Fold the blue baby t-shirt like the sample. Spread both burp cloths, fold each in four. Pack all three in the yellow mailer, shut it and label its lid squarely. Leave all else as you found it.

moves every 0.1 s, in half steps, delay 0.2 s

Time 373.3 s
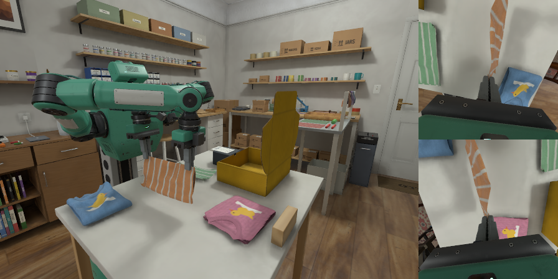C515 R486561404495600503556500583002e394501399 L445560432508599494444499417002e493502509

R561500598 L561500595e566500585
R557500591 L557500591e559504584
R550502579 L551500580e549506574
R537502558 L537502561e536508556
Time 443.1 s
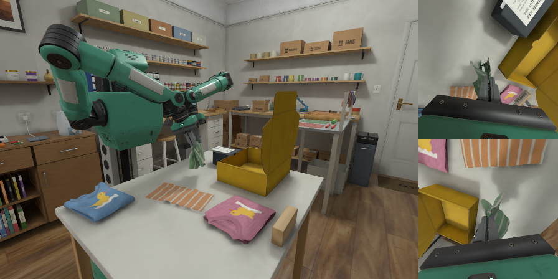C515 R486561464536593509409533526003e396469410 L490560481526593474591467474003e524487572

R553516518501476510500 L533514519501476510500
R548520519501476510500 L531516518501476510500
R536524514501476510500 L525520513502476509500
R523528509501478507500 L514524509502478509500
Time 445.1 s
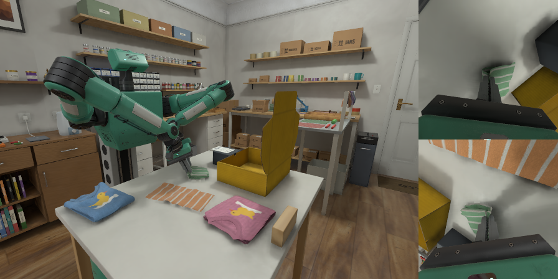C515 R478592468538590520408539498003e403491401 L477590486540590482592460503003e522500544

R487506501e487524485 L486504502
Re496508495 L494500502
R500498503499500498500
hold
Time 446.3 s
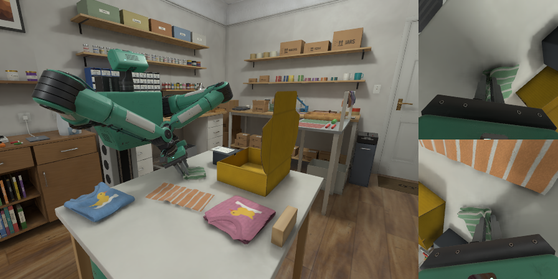C515 R473595467542589520410543498011e398500395 L472593485543588482590457503011e519502536

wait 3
R498496501
R494488500 L495488504
R489476496500500500503e481498490 L490476506500500500503e494480500
R482462494 L481464509
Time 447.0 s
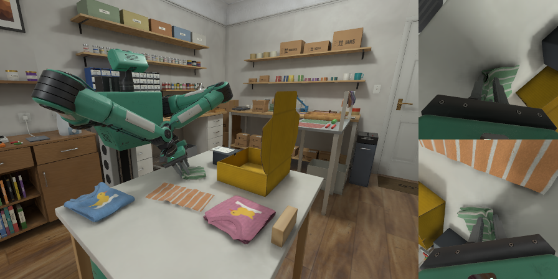C515 R473595467542589520410543498022e398500395 L472593485543589482590457503022e519502536

R477456491 L475456511
R478456493 L477456510
R482464494 L482464507
R490480498 L491480505
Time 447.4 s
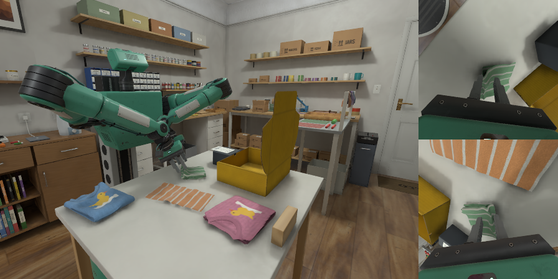C515 R469587465542588520410543498025e392497393 L468585487543588482590457503025e518497536

L497492503
hold
hold
R498498501
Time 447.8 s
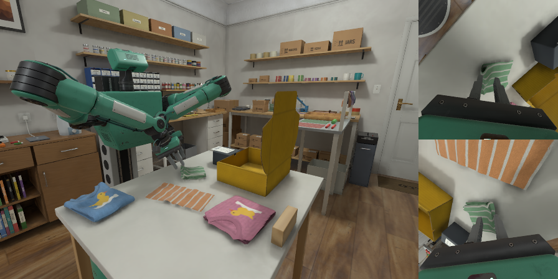C515 R468584465542589520410543498025e388494393 L467582488543589482590457503025e517494537

hold
R498496501
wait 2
R500498503
hold
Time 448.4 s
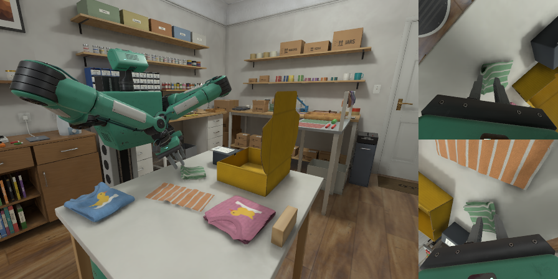C515 R468583465542589520410543498025e388494393 L467582488543589482590457503025e517494537

hold
R487492488500506506505e487486501 L489492481500506506506
R472486471501510510510e469480498 L477486462501512510511
R463480461501514513500 L470480447501514513500
R458480455502514514505 L467478438501514513504
R461482455500514516500 L472482437499514514500e490504482
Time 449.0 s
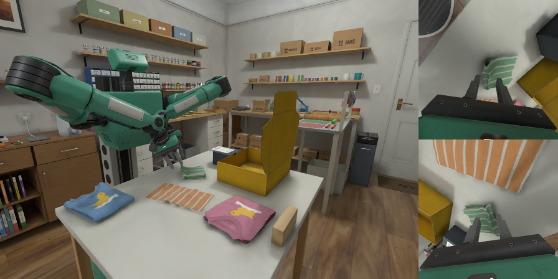C515 R465582462540590518408540502035e384492392 L465581484539590481592460499036e517494536

R465486456501514513504 L479488439499514514505
R475494456502514514500 L493496440500514516500
R488504452503514516505 L506504439503514516504
R505512442504516517500e497510497 L522510433503516516500
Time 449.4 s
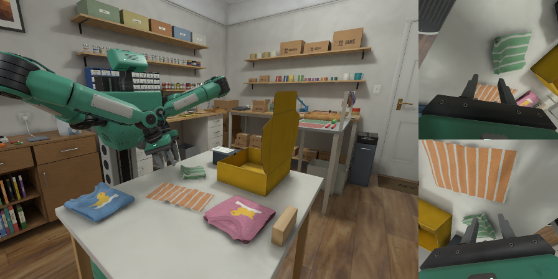C515 R456578451531594515405530513044e373490390 L459577469526594478595471488045e515495532

R520516432503516516504e509514498 L535516427503516516505
R531518426503516516500e516518497 L544520422503516516500
R535520424503516516504e524522497 L547522422503516516504
R536520429503516516500e534522500 L548520427503516516500
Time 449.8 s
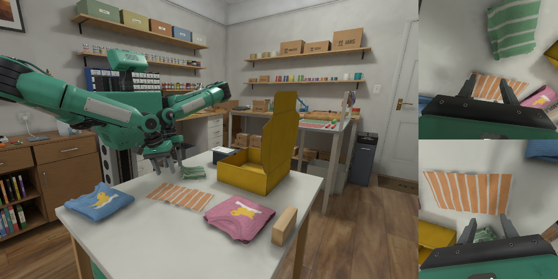C515 R457581439523596515404519523053e371492389 L463579456514597479596481478054e517502532

R537518436503516516505 L544518435502514514504
R531514447503516516500 L536516447502514514500
R521510460503514513500 L527512461502514514500
R511502480501508507500 L516504478501510510500
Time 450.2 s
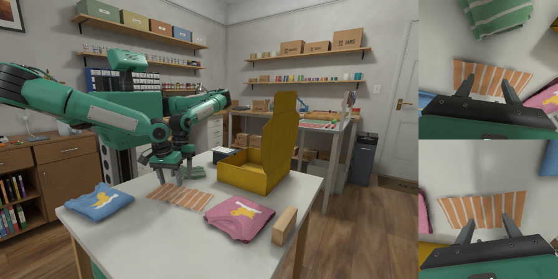C515 R466586422511598516407505536062e376496388 L474584438499598482594494465062e518511529

hold
L497498503
hold
hold
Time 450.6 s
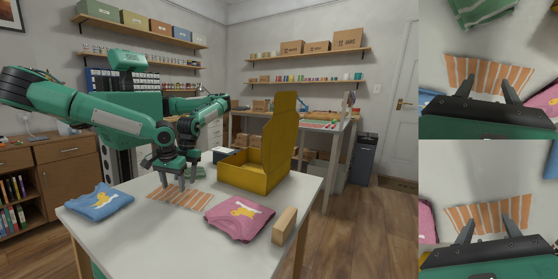C515 R468587418507598517408500540062e380498389 L476586434492598483591500460062e517517528

R501500502
L501498504
L501498504
hold
